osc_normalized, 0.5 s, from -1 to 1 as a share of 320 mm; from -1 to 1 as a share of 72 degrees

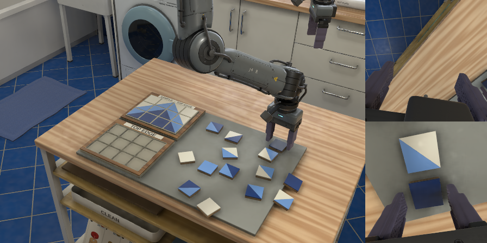R 320 -181 39, 0 0 -100, -80 60 0, 60. L 451 106 253, 0 0 -100, 0 -100 0, 94. Base. Camera 58 -1202 849, -3 81 -59, 100 4 0

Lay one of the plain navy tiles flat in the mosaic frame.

[-0.001, 0.000, -0.030, 0.001, 0.001, 0.000, 0.15, 0.000, 0.000, 0.000, 0.000, 0.000, 0.000, -1.00, 0.000, 0.000, 0.000]
